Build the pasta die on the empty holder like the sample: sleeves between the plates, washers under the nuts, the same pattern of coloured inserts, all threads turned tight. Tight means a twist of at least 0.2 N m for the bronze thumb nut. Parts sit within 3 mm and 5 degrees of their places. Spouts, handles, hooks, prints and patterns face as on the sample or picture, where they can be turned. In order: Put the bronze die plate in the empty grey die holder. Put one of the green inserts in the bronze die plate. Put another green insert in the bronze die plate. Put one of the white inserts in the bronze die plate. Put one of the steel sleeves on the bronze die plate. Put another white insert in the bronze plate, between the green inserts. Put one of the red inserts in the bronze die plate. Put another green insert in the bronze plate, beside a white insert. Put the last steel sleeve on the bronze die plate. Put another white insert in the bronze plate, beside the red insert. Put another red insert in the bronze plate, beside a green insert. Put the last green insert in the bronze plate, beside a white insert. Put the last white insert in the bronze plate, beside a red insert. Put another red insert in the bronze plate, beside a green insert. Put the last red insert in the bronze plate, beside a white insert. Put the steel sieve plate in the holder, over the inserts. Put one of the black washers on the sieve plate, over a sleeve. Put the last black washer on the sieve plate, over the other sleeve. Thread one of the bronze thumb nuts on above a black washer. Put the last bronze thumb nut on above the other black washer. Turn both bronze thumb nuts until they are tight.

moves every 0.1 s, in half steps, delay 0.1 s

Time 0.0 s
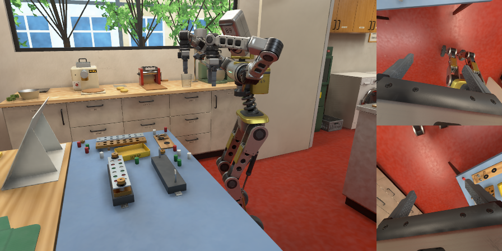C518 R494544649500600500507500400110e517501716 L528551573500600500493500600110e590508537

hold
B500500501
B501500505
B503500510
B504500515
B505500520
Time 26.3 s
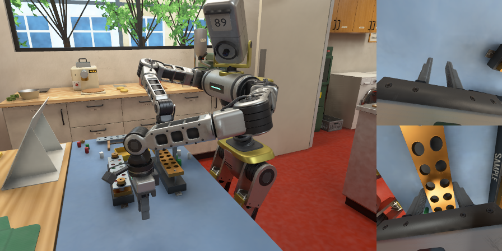C518 R475612477500600500406500465058e452528539 L465613396500600500461500592030e536543394

hold
R500488500500498500500
R500492500
R500494500
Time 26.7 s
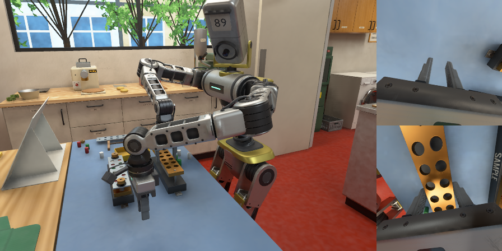C518 R475611477500600500406500465058e452528539 L465613396500600500461500592030e536543394

R500498500
R500500500
hold
hold
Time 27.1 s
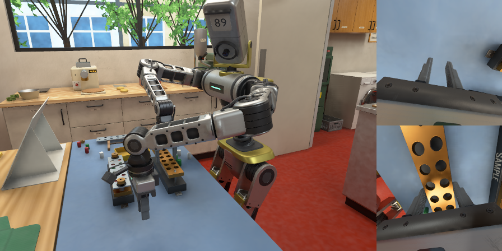C518 R475613477500600501406500465058e452528538 L465613396500600500461500592030e536543394

hold
R500488500
R500484500
R500484500498500500500
R500490498496498499500
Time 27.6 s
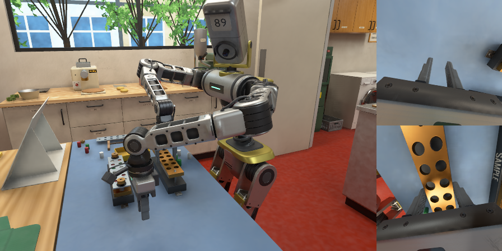C518 R474612477500600500406500465058e452528539 L465613396500600500461500592030e536543394

R500496498e500498500
R498498500e500500500
R498496500500500500500e500500500
R500496500e500500500
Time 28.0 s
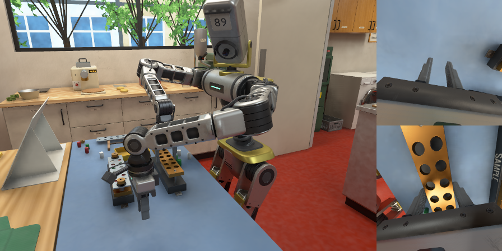C518 R474612477501600499406500465058e451528539 L465613396500600500461500592030e536543394

Re500498502
hold
hold
R500488500
R500484500
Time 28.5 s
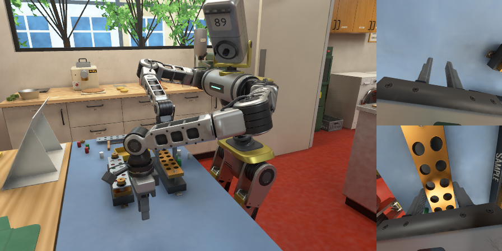C518 R475612477501600499406500465058e451528539 L465613396500600500461500592030e536543394

hold
R502490500498500500500
R502494500
R502496500
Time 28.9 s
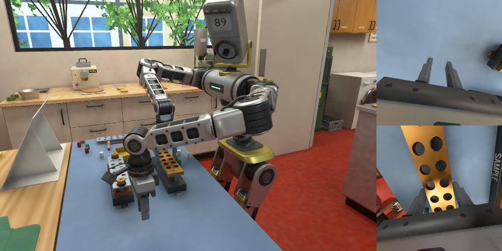C518 R475612477501600498406500465058e451528540 L465613396500600500461500592030e536543394

R500496500
R500496500
hold
hold
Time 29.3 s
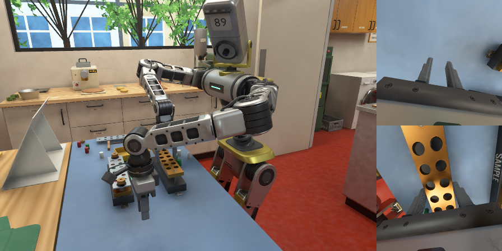C518 R475613477501600498406500465058e451529540 L465613396500600500461500592030e536543394

R502492500
hold
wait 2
R500504500e500502498
R500518500e502508492
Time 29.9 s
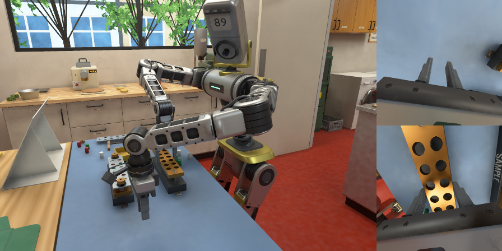C518 R475614477501600498406500465058e451529540 L465613396500600500461500592030e536543394

R502524500e502510490
R502520500e499514496
R500512502e498512498
R500502500e500502498
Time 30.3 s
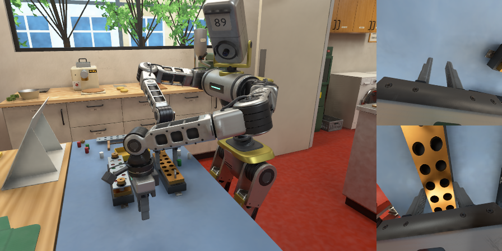C518 R475620477501600498406500465058e451533538 L465613396500600500461500592030e536543394

R500496500e503494497
hold
hold
R502502502500500500510 L497492514
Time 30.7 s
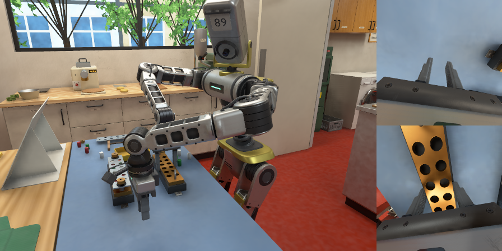C518 R475620477501600497406500465062e451532538 L465613396500600500461500592030e536543394

R502500502 L491484531
R502494502 L485484550
R500486500 L481488567
R500474502 L479492575
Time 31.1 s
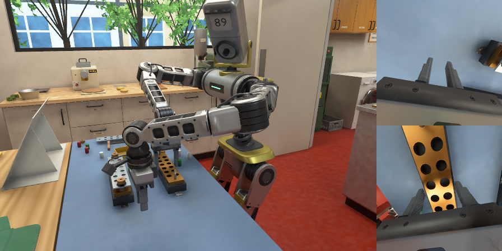C518 R475619477501600497406500465068e451531539 L462610406500600499461501592030e532541396

R497466505500502498500 L479494575
R476470515498512500500 L479496575
R455480529498522500500 L479496575
R440488540496530499500 L479498575
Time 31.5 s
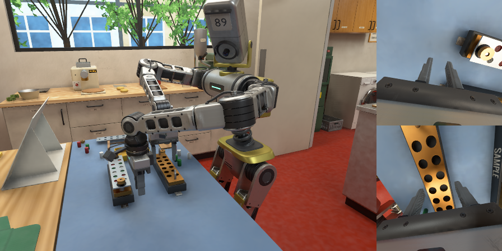C518 R468612481501600495403500476068e449528545 L457609425500600499461501592030e525541400

R432492546494534499500 L479498575e459490528
R428494546494534499500e489494567 L480498573
R428496546496534499500 L480498573
R428496546496536501500 L479500575
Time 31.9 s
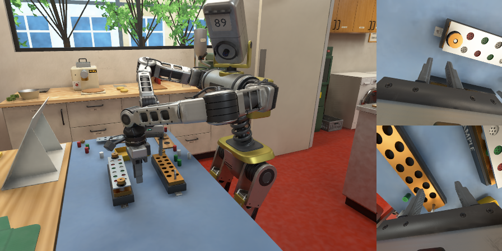C518 R454611490501600492400500499068e447527560 L453609440500600499461501592030e515539406

R430498546496536501500 L479502575
R430498546496534501500 L477500575
R428498546494534501500 L480502573
R428498546493534503500 L480502573
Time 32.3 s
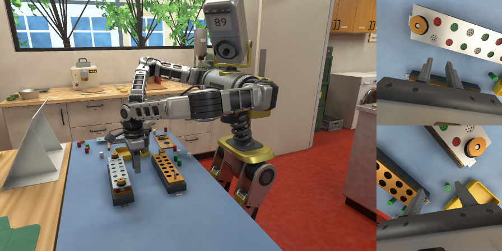C518 R438610501497599487403501526068e447528574 L449609456500600499461501592030e506540415

R428500546495536503500 L479502575
R428498546495536503500e507498534 L479502575
R428498546495534503500 L479502575
R428498546497534503500 L480502573
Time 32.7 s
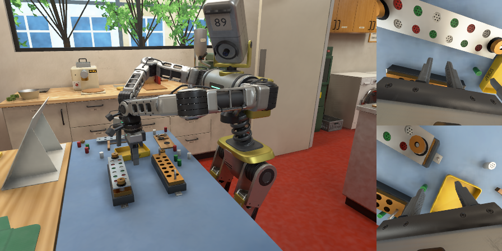C518 R422610511491598485414500551068e448528582 L444610473500600499461501592030e498541427

R428500548497534503500 L480504573
R428500548495534503500 L479506575
R428500548495536505500 L479506575
R428502548497536505500 L479506575
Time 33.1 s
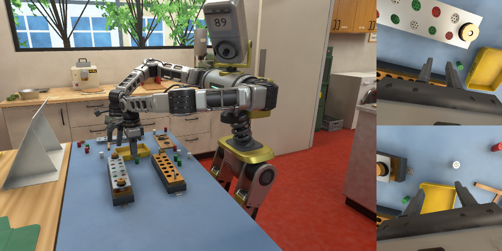C518 R406610522485598485431501572068e449531588 L439611490500600499461501592030e491544442

R428502548497534505500 L480508571
R428502546497534505500 L484510554
R428500548497534505500 L488510536
R428502548499534506500 L494506517
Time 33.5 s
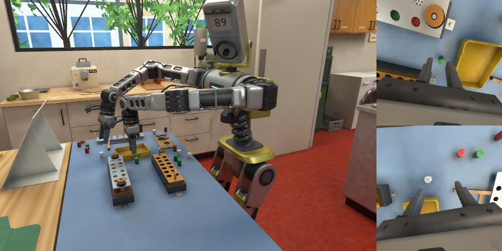C518 R390611532478597487452501588068e449533589 L436613502500600499461501592030e489546455

R428504548499536506500e493510484
R428504548499536506500e491512477
R432506546499532506500e491514475
R447508537499526506500e491516477
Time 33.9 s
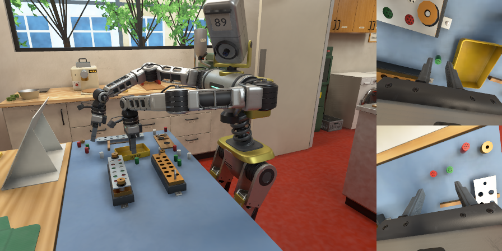C518 R375612543472596493477500597068e447536585 L436613503500600500461500592030e489546455

R464508525499518504500e494514482
R481504512e496512491
R493502503502502500500
hold
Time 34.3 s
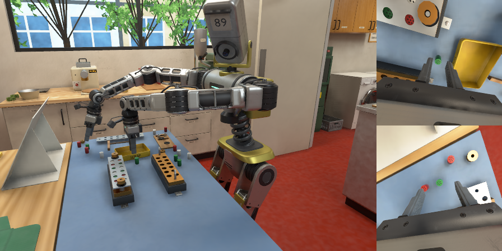C518 R369613547470595495486500599068e447539582 L436613503500600500461500592030e489546455

hold
hold
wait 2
L498502500
hold
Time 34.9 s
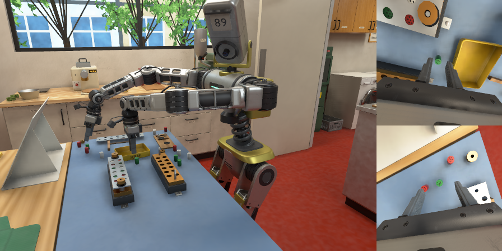C518 R369613546470595496486500599068e447539582 L436613503500600500461500592030e489546455

hold
hold
R496508501500488500462 L507512504500486500500
R489518502500474500500 L513526505500472500500
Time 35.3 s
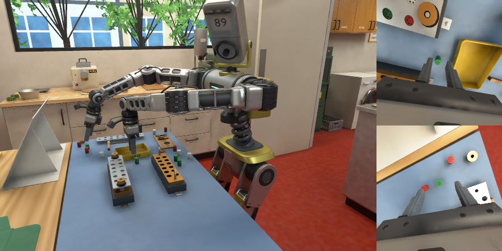C518 R369613547470595495482500598064e446539582 L436614503500600500457500590030e489547455

R487528501500470500500 L513538505500468500500
R490532500500470502500 L513542505500466500500
R494532499500470502500 L509536504500466500500
R498530498500470500500 L504524501500470500500
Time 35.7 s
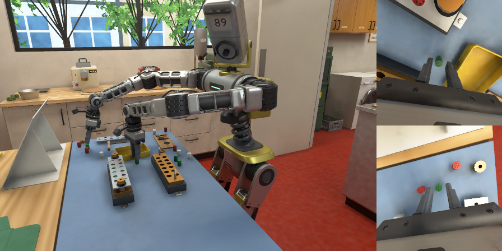C518 R367620547471595488460500592030e446546580 L439623504500600500435500576030e489551455

R500522498500470500500 L500512500502482500500
R500514498500474500500
R500508500500484500500
L500500500
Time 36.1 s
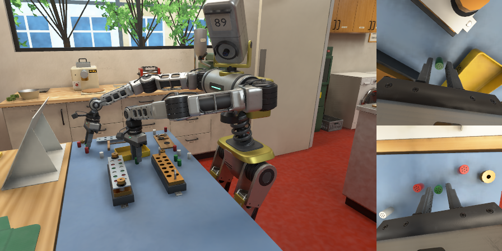C518 R367624546474595483444500583030e446550579 L439624504500600500429500571030e489552455

hold
hold
R500500500500500500479 L500500500498500500480
hold
L500500500500500500500
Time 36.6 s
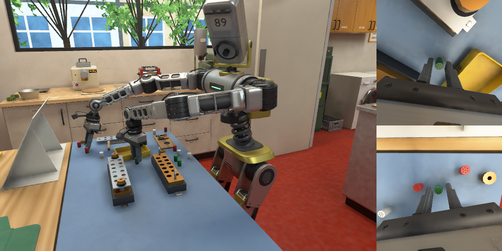C518 R367624546474595483443500582017e446550579 L439624504500600500429500571017e489552456

hold
R502496500 L500496500500500500493
R500490500 L500490500
R500478500 L500478500
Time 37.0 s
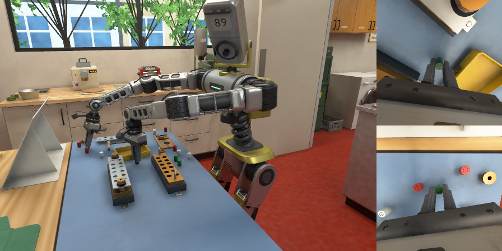C518 R367623546474595483443500582017e446550580 L439624504500600500429500571017e489551455

R500464500 L500464500
R512452492 L505454489500502500500
R536450475500502500500 L515452469500504500500
R562458460500504500500 L525458444500506500500
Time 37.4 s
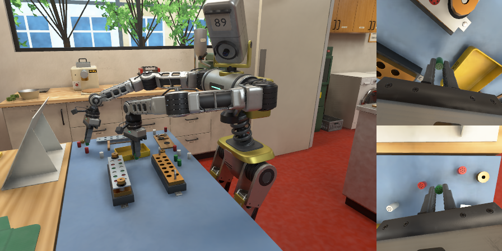C518 R369615545474595483444500583017e447542585 L440616502500600500430500572017e489546450

R581468448500506498500 L535468426500510498500
R589478442498506498500e511456523 L539476416500510498500
R591484440498506500500e510458512 L539482415500510498500
R593488439500506498500e507472506 L541486415500510500500
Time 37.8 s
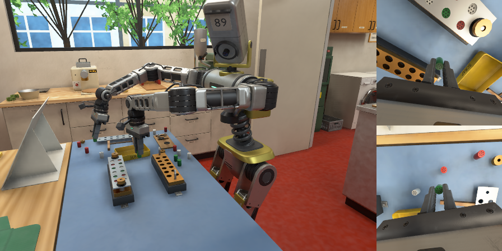C518 R387608533473595484447500585017e450532591 L447609486500600500435500576017e496541431

R593490439500506498500e502490500 L542488413500512500500
R593492441500508500500 L540492413500512498500
R591492440498508500500 L540494413498510498500e553486436
R591494440500506498500 L542494413498510500500
